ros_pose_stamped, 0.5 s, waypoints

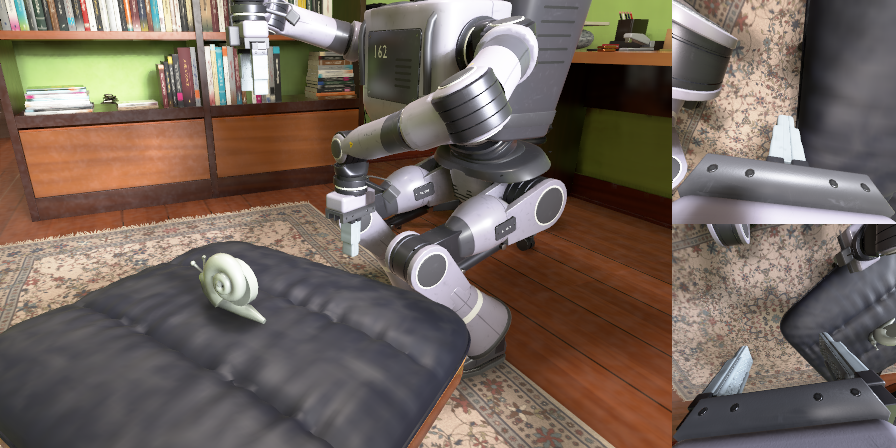R 450 -38 728, 0 0 -100, 0 100 0, 94. L 324 167 421, 0 0 -100, 92 38 0, 0. Camera 701 935 806, -38 -85 -36, -91 41 0
right_pose: {position: {x: 0.4498, y: -0.0376, z: 0.7278}, orientation: {x: 0.000, y: 1.000, z: 0.000, w: 0.000}}
right_gripper: {position: 0.0940}
left_pose: {position: {x: 0.3243, y: 0.1666, z: 0.4206}, orientation: {x: 0.557, y: 0.831, z: 0.002, w: 0.001}}
left_gripper: {position: 0.0000}

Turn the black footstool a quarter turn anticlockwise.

right_pose: {position: {x: 0.4498, y: -0.0376, z: 0.7276}, orientation: {x: 0.000, y: 1.000, z: 0.000, w: 0.000}}
left_pose: {position: {x: 0.3278, y: 0.1699, z: 0.3721}, orientation: {x: 0.556, y: 0.831, z: 0.001, w: 0.001}}
left_gripper: {position: 0.0005}
